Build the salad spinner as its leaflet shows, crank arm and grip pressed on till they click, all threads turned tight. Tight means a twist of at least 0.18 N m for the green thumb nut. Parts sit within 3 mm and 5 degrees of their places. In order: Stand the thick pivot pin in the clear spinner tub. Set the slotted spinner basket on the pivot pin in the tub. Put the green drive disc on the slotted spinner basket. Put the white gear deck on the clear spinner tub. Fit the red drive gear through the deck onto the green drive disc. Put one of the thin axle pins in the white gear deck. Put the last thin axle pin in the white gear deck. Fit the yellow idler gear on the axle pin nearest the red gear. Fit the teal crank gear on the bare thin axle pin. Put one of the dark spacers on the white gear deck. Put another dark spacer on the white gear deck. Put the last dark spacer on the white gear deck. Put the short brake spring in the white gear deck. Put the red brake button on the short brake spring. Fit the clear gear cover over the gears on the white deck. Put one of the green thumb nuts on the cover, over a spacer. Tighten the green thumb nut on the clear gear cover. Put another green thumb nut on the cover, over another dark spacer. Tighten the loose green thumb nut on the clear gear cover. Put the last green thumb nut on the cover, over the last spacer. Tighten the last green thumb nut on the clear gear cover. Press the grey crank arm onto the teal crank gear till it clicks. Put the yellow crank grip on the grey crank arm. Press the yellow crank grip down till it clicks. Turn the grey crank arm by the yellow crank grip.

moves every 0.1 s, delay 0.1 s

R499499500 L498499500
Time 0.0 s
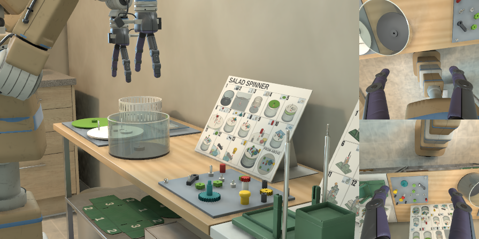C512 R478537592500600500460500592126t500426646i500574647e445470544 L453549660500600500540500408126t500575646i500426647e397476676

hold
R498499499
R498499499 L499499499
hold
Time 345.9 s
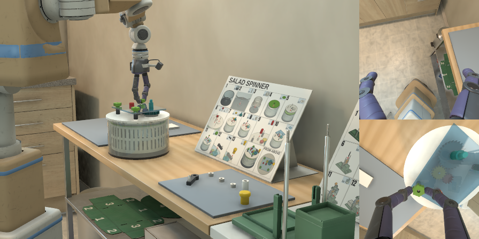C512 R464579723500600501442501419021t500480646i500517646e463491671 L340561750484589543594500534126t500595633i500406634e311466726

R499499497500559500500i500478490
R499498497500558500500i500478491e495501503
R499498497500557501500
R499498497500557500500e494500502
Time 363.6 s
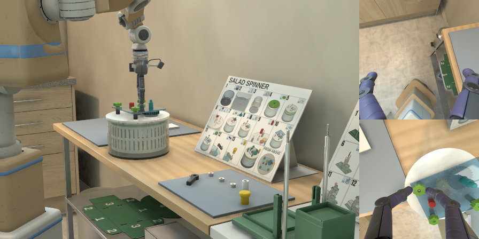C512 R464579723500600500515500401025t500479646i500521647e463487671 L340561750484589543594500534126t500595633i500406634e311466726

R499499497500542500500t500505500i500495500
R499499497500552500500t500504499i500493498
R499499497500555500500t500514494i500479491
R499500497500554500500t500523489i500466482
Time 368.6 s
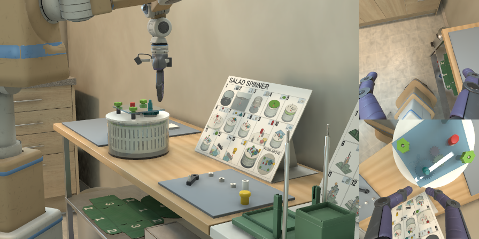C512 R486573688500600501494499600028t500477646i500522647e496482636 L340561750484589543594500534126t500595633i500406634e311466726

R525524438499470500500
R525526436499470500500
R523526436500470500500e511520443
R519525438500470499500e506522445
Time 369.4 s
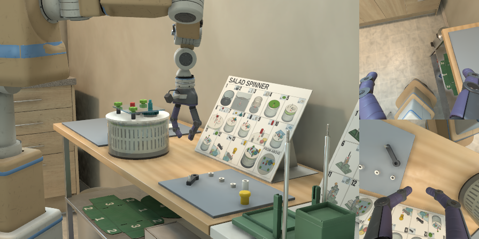C512 R504596635500600500420500560029t500477646i500522647e501495588 L340561750484589543594500534126t500595633i500406634e310466726

R510520450500476499500
R507514464500482500500
R503506482500491500500
R500500494
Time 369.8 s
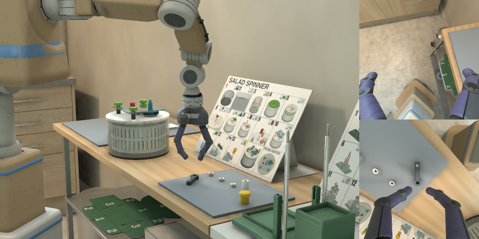C512 R509604616499600501405499533029t500477646i500522647e498496578 L340561750484589543594500534126t500595633i500406634e310466726

hold
hold
hold
hold
R499499501
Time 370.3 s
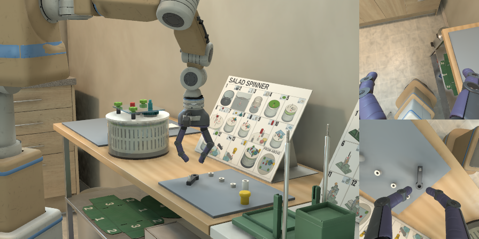C512 R509604616500600501405500532029t500477646i500522647e498496577 L340561750484589543594500534126t500595633i500406634e310466726

R498498502
R498498501
hold
hold
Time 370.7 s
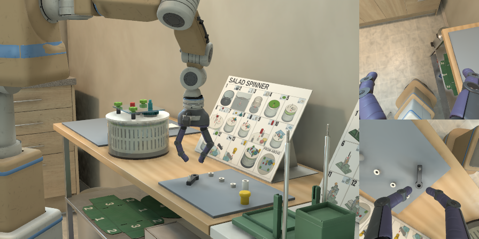C512 R509604616500600501405500532029t500477646i500522647e498496578 L340561750484589543594500534126t500595633i500406634e310466726

R499509499500501500500
R499519499499502499500
R499525499
R499524499
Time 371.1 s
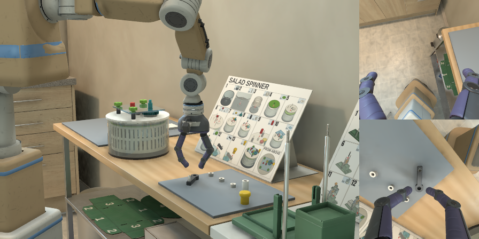C512 R509611616500600499406501534029t500477646i500522647e500497584 L340561750484589543594500534126t500595633i500406634e310466726

R498520499501500500500e503509517
R498513500e501509510
R498506499
hold
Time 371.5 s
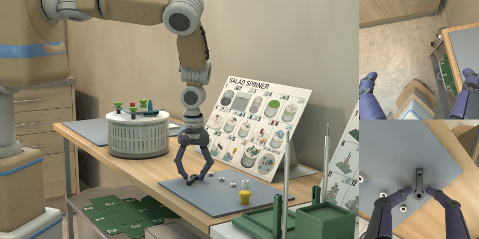C512 R509618616500600500406500534029t500477646i500522646e501500588 L340561750484589543594500534126t500595633i500406634e310466726

hold
Rt500505500i500496500
hold
Rt500505500
Rt500505500i500496500
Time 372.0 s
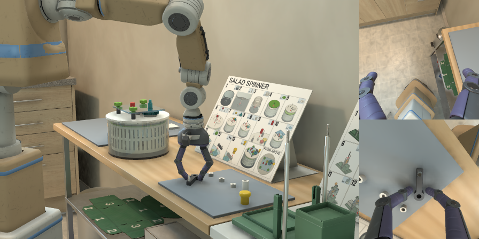C512 R509618616500600500406500534023t500480646i500520646e501500588 L340561750484589543594500534126t500595633i500406634e311466726

Rt500505500i500496500
Rt500505500i500496500
Rt500505500i500496500
Rt500505500i500496500
Rt500502500i500496500
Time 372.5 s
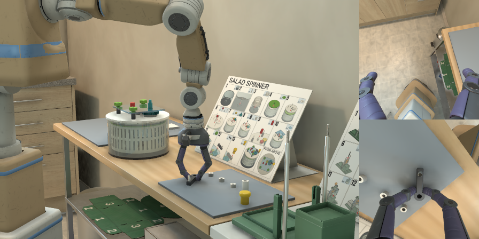C512 R509618616501600500406500534012t500487646i500515647e501500588 L340561750484589543594500534126t500595633i500406634e311466726

Rt500510495i500484493
Rt500521488i500469482
Rt500530481i500459471
R499497500t500528483i500460473
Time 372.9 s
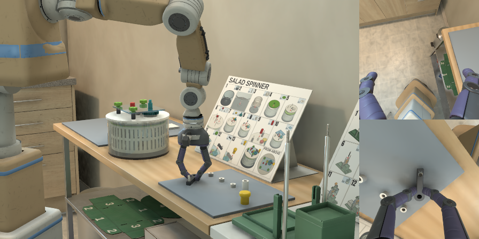C512 R509618616500600500406500534007t500489645i500513645e501500588 L340561750484589543594500534126t500595633i500406634e311466726

R498490500t500528483i500460473
R498483500
R499481499
R499483499
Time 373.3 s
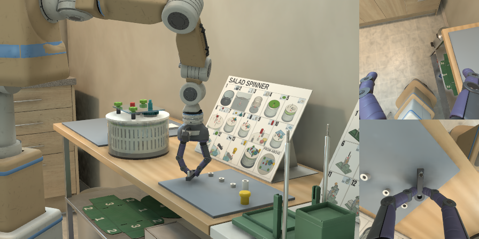C512 R509613616500600500406500534007t500489645i500513645e500498585 L340561750484589543594500534126t500595633i500406634e310466726

R499489500
hold
R499498500
hold
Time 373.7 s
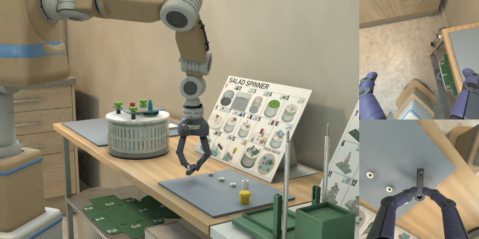C512 R509611616500600500406500534007t500489645i500513645e500497583 L340561750484589543594500534126t500595633i500406634e311466726

R498497501
R494490513500496500500
R490481529500491500500
R485472544499487500500
R482467554499484500500
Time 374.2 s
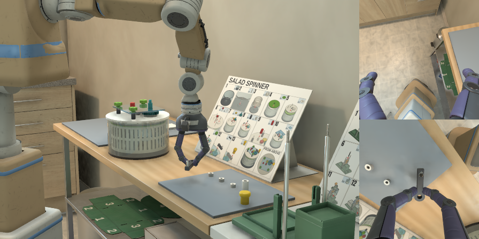C512 R506606624500600500403500526007t500489645i500513645e501497587 L340561750484589543594500534126t500595633i500406634e310466726

R481464558499482500500
R481464558500482500500
R479464557500482500500
R477465556499482500500
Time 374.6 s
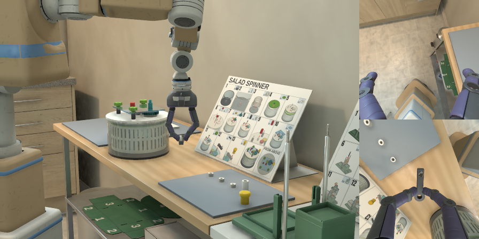C512 R499592649500600500400500500007t500489645i500513645e503496605 L340561750484589543594500534126t500595633i500406634e311466726

R475465555499483500500e496483558
R473466555500483500500e489471559
R472465554500483500500e482464560
R471466552500483500500e475464558
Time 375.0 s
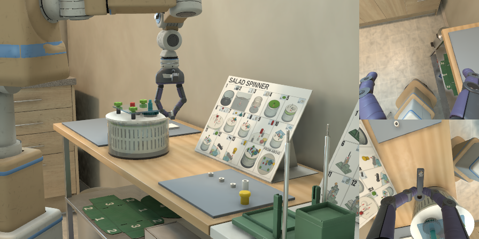C512 R489578673501600499403501475007t500489645i500513645e500485629 L340561750484589543594500534126t500595633i500406634e311466726

R469470552500483500500e472471553
R471480546500484500500e471485547
R479495532500489501500
R488509516500495501500
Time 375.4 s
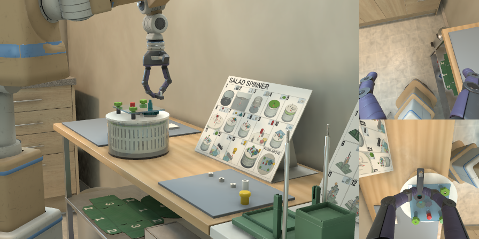C512 R477568694501600499412500453007t500489645i500513645e489477647 L340561750484589543594500534126t500595633i500406634e311465726

R495510504
hold
R499499499501500500500
hold
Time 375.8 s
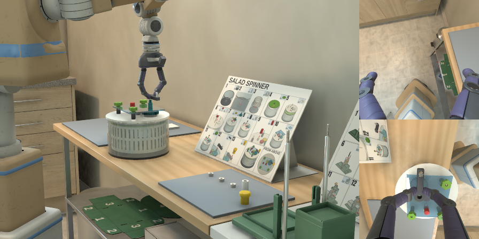C512 R475571696500600499413499451007t500489645i500513645e488479649 L340561750484589543594500534126t500595633i500406634e311465726

R499499499
R499500499
R500501499501500501500
R499503499
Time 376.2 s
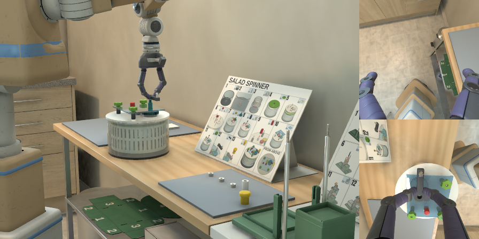C512 R475571696500600499413499451007t500489645i500513645e488479649 L340561750484589543594500534126t500595633i500406634e311465726

R499505499
R499506499
R499506499
hold
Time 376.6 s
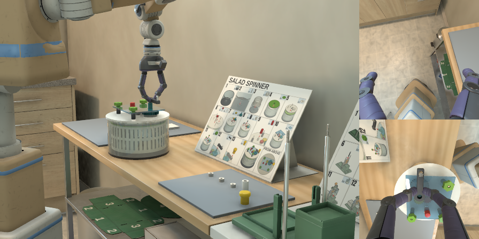C512 R475574696499600500413499451007t500489645i500513645e489481649 L340561750484589543594500534126t500595633i500406634e311465726

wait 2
R499500499t500531480i500454465
R499502499t500537473i500449454
R498503499t500538472i500448452
R499504499
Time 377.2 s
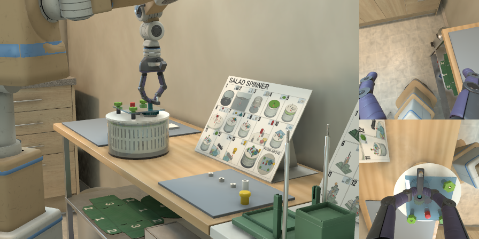C512 R475575696499600500413499451006t500490644i500513645e489482649 L340561750484589543594500534126t500595633i500406634e311465726

R499506499
R499508499
R499510499
R499511498
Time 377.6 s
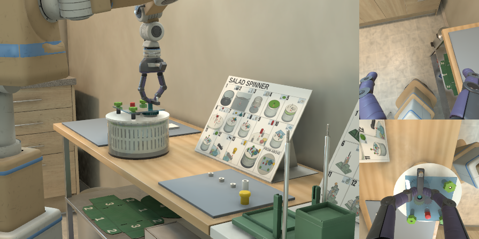C512 R475575696499600500413499451006t500490644i500513645e488482649 L340561750484589543594500534126t500595633i500406634e311466726

Rt500537471i500448454
hold
hold
hold
R499505498
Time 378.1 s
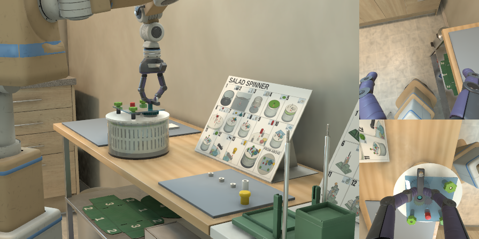C512 R475576696499600500413499451006t500490643i500513644e488482649 L340561750484589543594500534126t500595633i500406634e311466726

R499501498
R499499498
R499497498
R498496499
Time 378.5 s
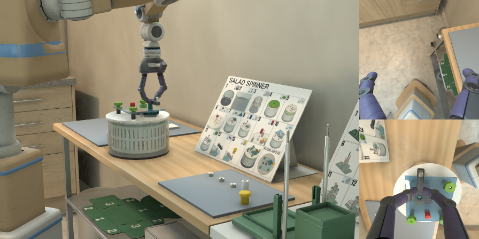C512 R475575696499600499413499451006t500490643i500513645e489482649 L340561750484589543594500534126t500595633i500406634e311466726

R498496499
hold
hold
hold
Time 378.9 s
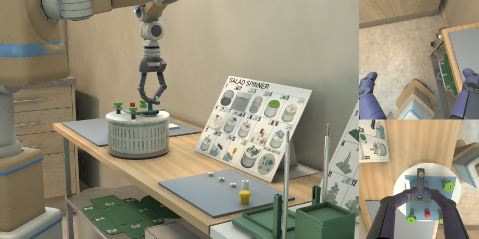C512 R475575696499600500413499451006t500490643i500513645e489482649 L340561750484589543594500534126t500595633i500406634e311465726

hold
hold
R499498498
hold
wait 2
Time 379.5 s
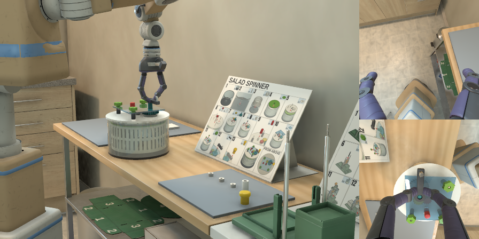C512 R475575696499600500413499451006t500490643i500513645e489481649 L340561750484589543594500534126t500595633i500406634e311465726

R499501499
R499502499t500530481i500456468
Rt500511495i500482492
R499500498t500499500i500501500
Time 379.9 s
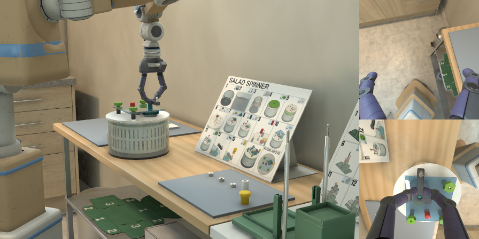C512 R475575696499600500413499451007t500489644i500513645e489482649 L340561750484589543594500534126t500595633i500406634e311465726

Rt500497499i500503500
Rt500497499i500504500
R499500499
Rt500498500
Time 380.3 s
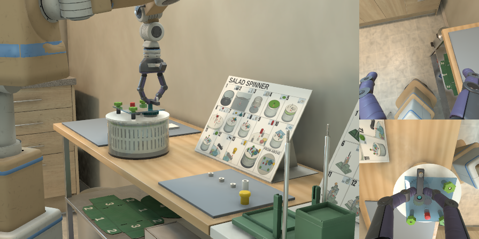C512 R475576696499600500413499451014t500486643i500517645e489482649 L340561750484589543594500534126t500595633i500406634e311465726

Rt500498501i500502500
R499496499t500496502i500503501
R499482499t500495502
R501469496500501500500t500490502i500508501
R512470483500508500500t500487501i500512501
